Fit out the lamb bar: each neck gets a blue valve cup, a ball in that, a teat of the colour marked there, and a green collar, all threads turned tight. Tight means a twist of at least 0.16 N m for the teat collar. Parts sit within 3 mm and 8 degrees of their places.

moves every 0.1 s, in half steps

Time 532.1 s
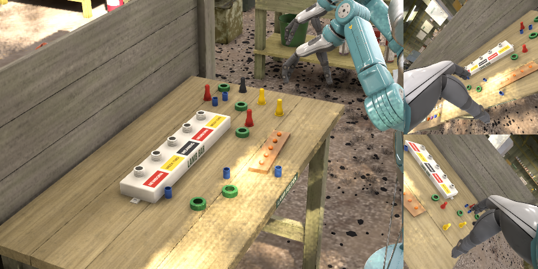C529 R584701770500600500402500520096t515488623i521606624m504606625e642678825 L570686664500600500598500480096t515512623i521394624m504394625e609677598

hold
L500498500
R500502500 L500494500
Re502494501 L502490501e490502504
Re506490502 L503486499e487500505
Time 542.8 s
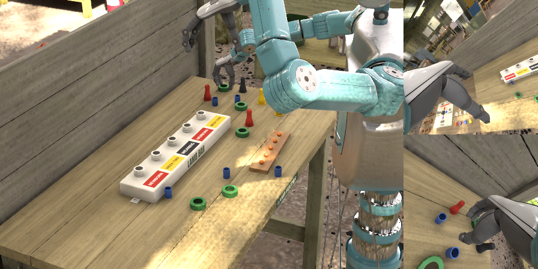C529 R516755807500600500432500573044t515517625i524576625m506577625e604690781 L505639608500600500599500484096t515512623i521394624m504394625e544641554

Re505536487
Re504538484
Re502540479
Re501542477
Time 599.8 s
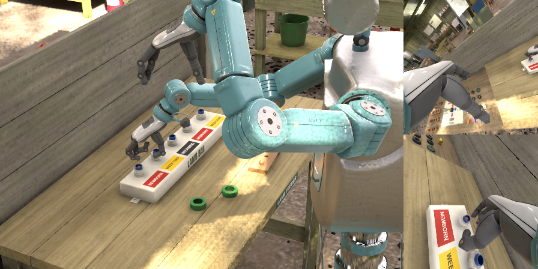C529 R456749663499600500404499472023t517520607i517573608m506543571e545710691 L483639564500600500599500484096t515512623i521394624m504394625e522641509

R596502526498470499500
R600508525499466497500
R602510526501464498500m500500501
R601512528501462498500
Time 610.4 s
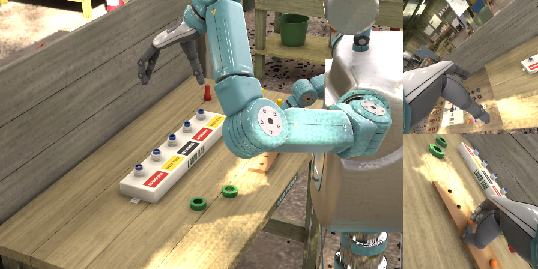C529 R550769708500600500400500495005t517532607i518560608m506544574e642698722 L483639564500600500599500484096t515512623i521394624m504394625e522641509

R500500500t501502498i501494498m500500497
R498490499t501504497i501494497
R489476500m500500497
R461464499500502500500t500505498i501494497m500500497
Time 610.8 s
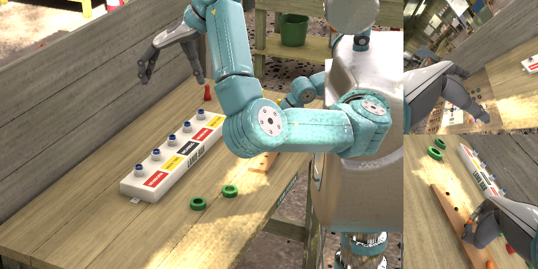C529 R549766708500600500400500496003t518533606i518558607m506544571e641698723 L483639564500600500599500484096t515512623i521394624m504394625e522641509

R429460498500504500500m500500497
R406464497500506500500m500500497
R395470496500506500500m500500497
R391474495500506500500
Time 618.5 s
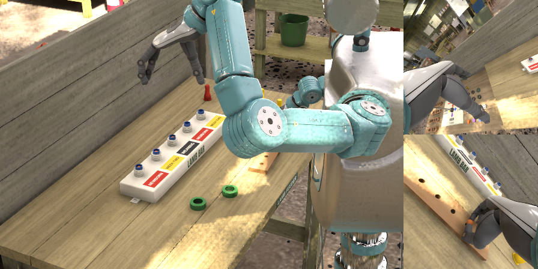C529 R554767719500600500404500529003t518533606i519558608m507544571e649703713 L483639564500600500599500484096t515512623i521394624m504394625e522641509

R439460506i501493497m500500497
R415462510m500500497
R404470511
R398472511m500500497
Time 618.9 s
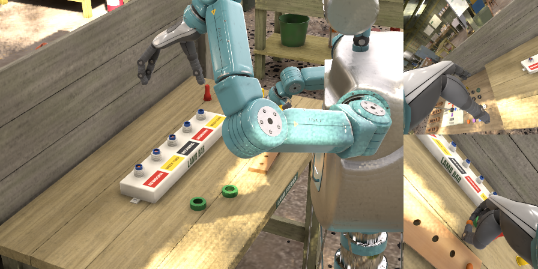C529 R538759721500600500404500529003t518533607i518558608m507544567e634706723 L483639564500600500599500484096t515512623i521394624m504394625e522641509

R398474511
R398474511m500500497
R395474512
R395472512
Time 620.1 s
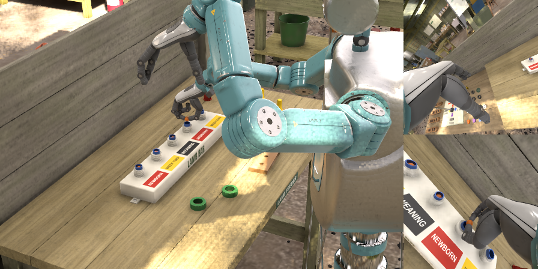C529 R482751727500600500404501529004t518533607i518558608m507545563e577713722 L483639564500600500599500484096t515512623i521394624m504394625e522641509

hold
R500500500
hold
Rt500503499i501495498
R497504501t500501499i500498499
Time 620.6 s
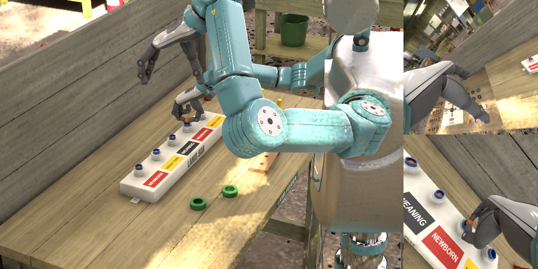C529 R482752727500600500404500529004t518533607i518558608m507545563e578713721 L483639564500600500599500484096t515512623i521394624m504394625e522641509

R497508501t500499500i500501500
hold
R500502500t500497500i500502499
Rt500497500
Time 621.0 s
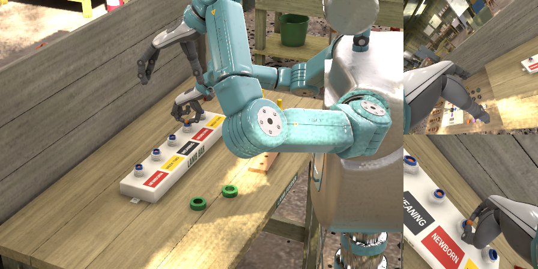C529 R482754727500600500404500529006t518532607i518560608m507545563e578713721 L483639564500600500599500484096t515512623i521394624m504394625e522641509

R500498500t499494500i499507500m500500502
R500488500t499490501i499512500m500499506
R508476501500502500500t498491500i498512500m500498507
R537476505500510500500m500499507
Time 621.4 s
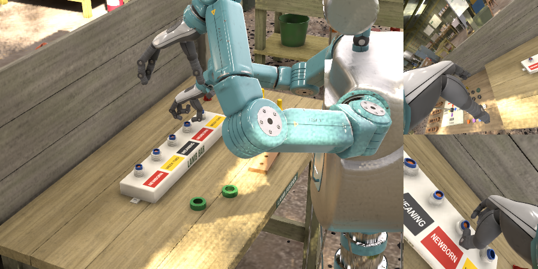C529 R482752727500600500404500529018t517523607i517569608m507544567e578713722 L483639564500600500599500484096t515512623i521394624m504394625e522641509

R569484508500518500500m500500505
R585496510500528500500i500501500m499500504
R589504510500536500500
R588510507499538497500
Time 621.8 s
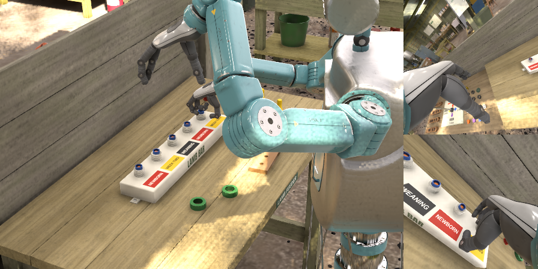C529 R499749729499600500412499548024t516519607i516574608m506543574e593714725 L483639564500600500599500484096t515512623i521394624m504394625e522641509

R588514507499538497500
R591514506501538498500
R592512504500538500500
R590512504500538500500
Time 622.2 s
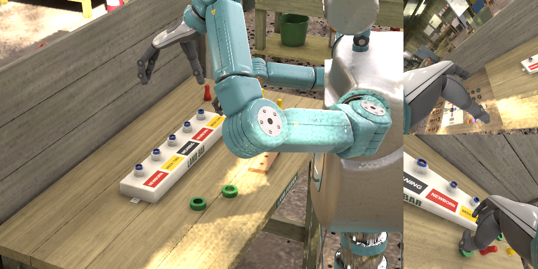C529 R519752730499600500429500570024t516519607i516574608m506543574e608715724 L483639564500600500599500484096t515512623i521394624m504394625e522641509

R590514504501538498500
R591514502499538497500
R591514500499540497500e564504473
R590514497501540498500
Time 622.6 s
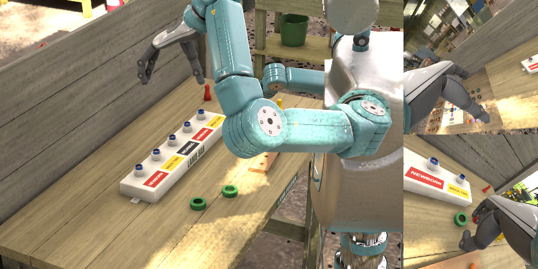C529 R538754730499600500452500588024t516519607i516574608m506543574e623716719 L483639564500600500599500484096t515512623i521394624m504394625e522641509

R590516497501538498500
R586522497501532498500
R577526498501526498500
R553526499500518500500
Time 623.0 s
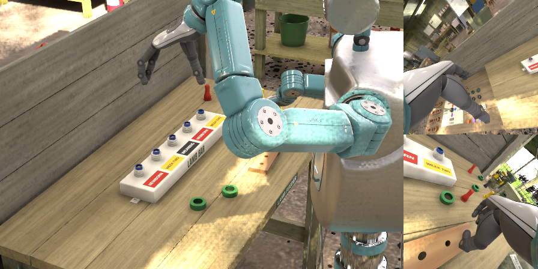C529 R556759730500600500474500597024t516519607i516574608m506543574e636717709 L483639564500600500599500484096t515512623i521394624m504394625e522641509

R529522499e523494486
R511514500
hold
hold
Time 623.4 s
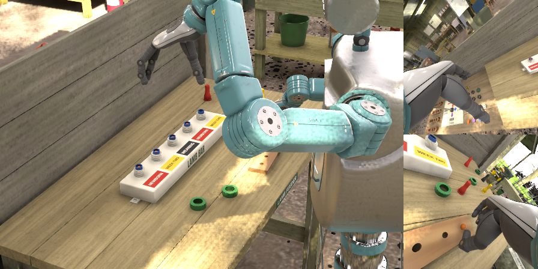C529 R560762729499600500478500598024t516519607i516574608m506543574e640716707 L483639564500600500599500484096t515512623i521394624m504394625e522641509

R500500500
R500502500t500503500i500497500
R500510500t501506500i501495500
R500520500i501495500
R500530500i501495500
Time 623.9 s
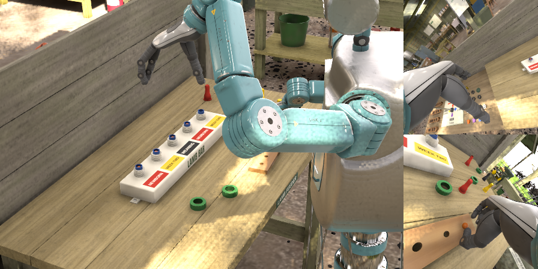C529 R560764729500600500478500597017t517524607i517570608m506543574e640717707 L483639564500600500599500484096t515512623i521394624m504394625e522641509

R500532500i500495500
R500524500t500501500i500495500
R500514500t500502500i500495500
Rt501503500i501495500
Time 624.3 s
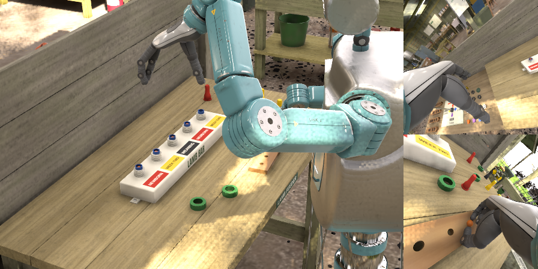C529 R560769730500600500478500597012t517527607i518564608m506543574e640718705 L483639564500600500599500484096t515512623i521394624m504394625e522641509

Rt501504500i501495500
Rt501504500i501495500
Rt500504500i500495500
Rt500504500i499500500
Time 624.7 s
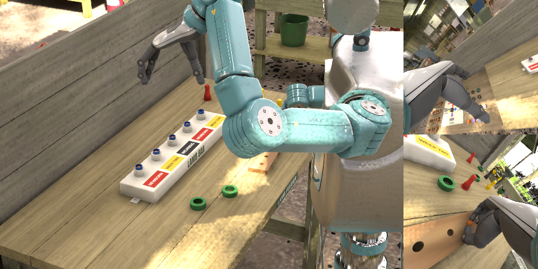C529 R560769730499600500478500597006t518531607i518559608m506543574e640718705 L483639564500600500599500484096t515512623i521394624m504394625e522641509

Rt500499499i500499499
Rt500501498i501497498m500501499
Rt500503498i501494498m501500497
Rt500505498i501494498
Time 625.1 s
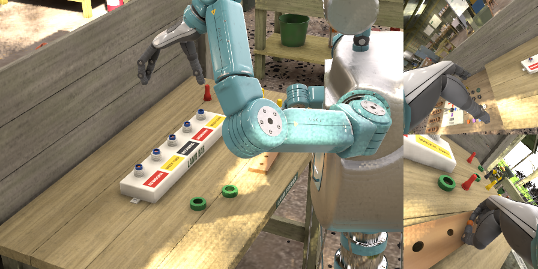C529 R560769729500600500478500597004t518532606i519558607m506543572e640718705 L483639564500600500599500484096t515512623i521394624m504394625e522641509

Rt500503499i500497499m500500497
Rt500502499m500500497
Rt500501499m500500497
Rm500500497
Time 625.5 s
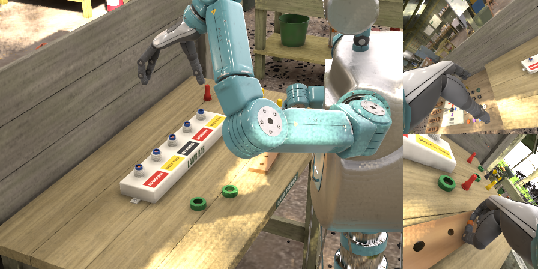C529 R560769729500600500478500597004t518532606i518559607m507543568e640718705 L483639564500600500599500484096t515512623i521394624m504394625e522641509

Rm500501498
hold
hold
R497490501
R493478501
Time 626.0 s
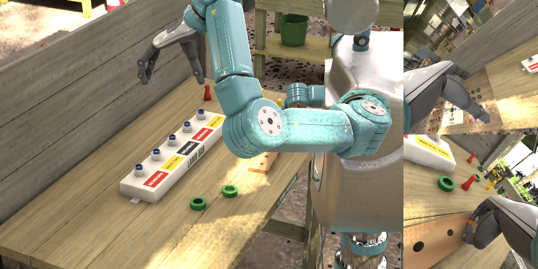C529 R560768730500600500478500597004t518532606i518559607m506544567e640718705 L483639564500600500599500484096t515512623i521394624m504394625e522641509

R471468507e470502524
R448462515500498500500
R425464522500494500500
R413468526499492497500
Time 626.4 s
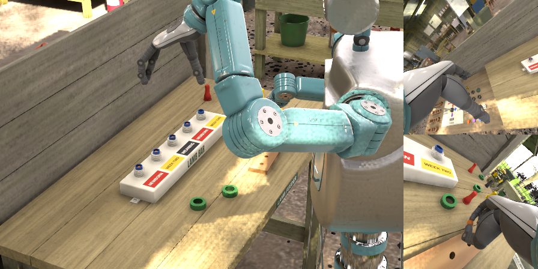C529 R548760733500600500475500597004t518532606i518559607m506544567e630719711 L483639564500600500599500484096t515512623i521394624m504394625e522641509

R406470527500492500500
R406474527500492500500
R406474527500492500500t500501500e408498526
R406474527500492500500i501496499e410492522
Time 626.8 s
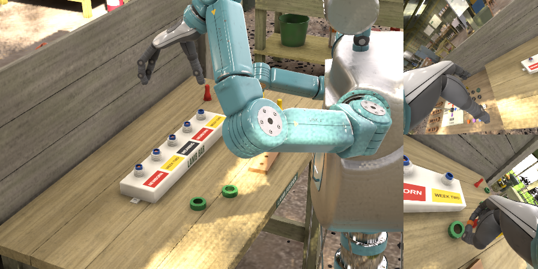C529 R527755739501600500469500595004t518532606i518559607m506544567e609721718 L483639564500600500599500484096t515512623i521394624m504394625e522641509

R405474529501492503500t500502499i501495498m500500499e411490514
R404476526499492502500t500503498m500500498e412488508
R404476526499492502500i501495497m500500497
R406478527501492503500t500504498i501494497
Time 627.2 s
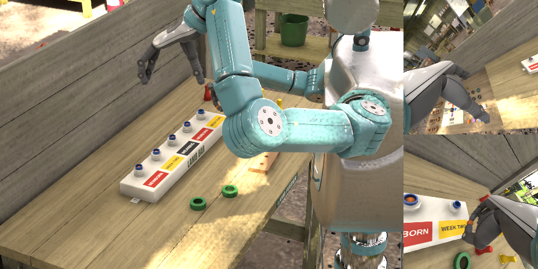C529 R507750745501600500464501593004t518533606i519558608m507544564e589718720 L483639564500600500599500484096t515512623i521394624m504394625e522641509

R415492525502494501500m500501498
R429506520502496501500
R457516510
R485522504499498502500
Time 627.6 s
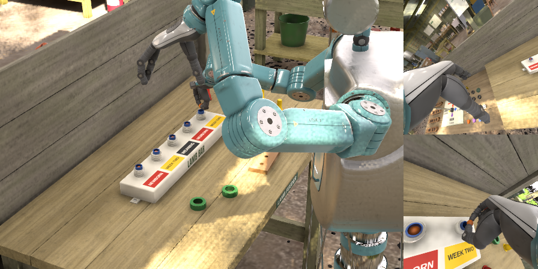C529 R494751749501600500462500592004t518533606i518558608m506545563e576715718 L483639564500600500599500484096t515512623i521394624m504394625e522641509

R499516502t500502498i501495498
Rt500501499i500497499
Rt500500499m500499502
Rm500499503
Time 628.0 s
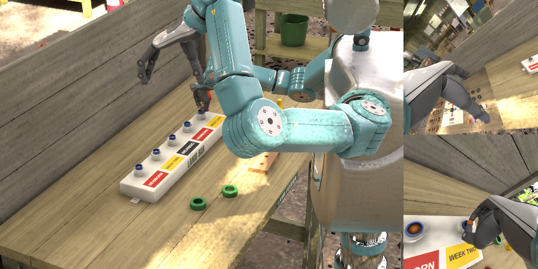C529 R494752749500600500461500592004t518532606i518559608m506545564e576716718 L483639564500600500599500484096t515512623i521394624m504394625e522641509

Ri501497498m500500502
R500504500t500501500i500499500m500501499
R498508499t500500501i500501500m500501498
R498508499t500499500i500502500
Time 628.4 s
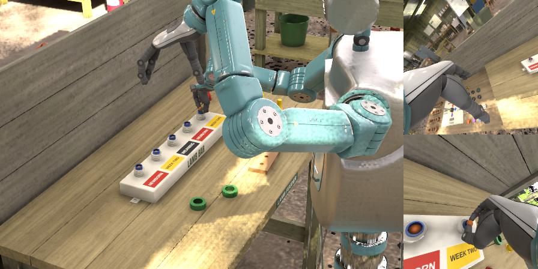C529 R494753749500600500461500592006t518532607i518560608m506545564e576716717 L483639564500600500599500484096t515512623i521394624m504394625e522641509

Rt500498500i500502500m500500499
Rt500497501i500502500
R501498498t500494501i499507500m500499501
R501490498t499494499i499508499m500499505
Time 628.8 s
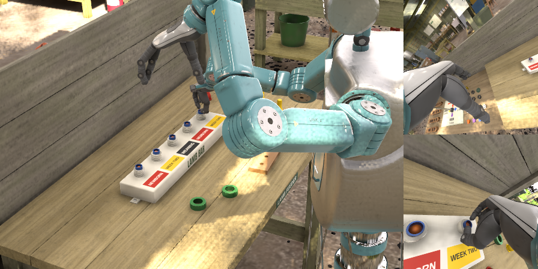C529 R494753749500600500461500592013t518527608i518565608m507545564e576716717 L483639564500600500599500484096t515512623i521394624m504394625e522641509

R500482500m500498507
R499476502t500499499m500499507
R500478500m500500506
R500486500t500501500
